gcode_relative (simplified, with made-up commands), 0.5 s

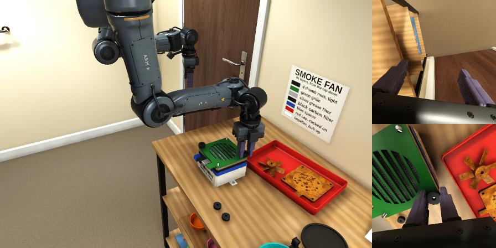R 382 -156 906, 0 0 -100, 99 11 0, 24. L 240 314 991, 0 0 -100, 0 100 0, 94. Base. Camera 89 -836 1482, 10 84 -54, 99 -12 0

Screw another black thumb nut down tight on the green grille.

T1 G91 G1 X0.0 Y0.0 Z0.0 A0.0 B0.0 C-5.9 S0.0
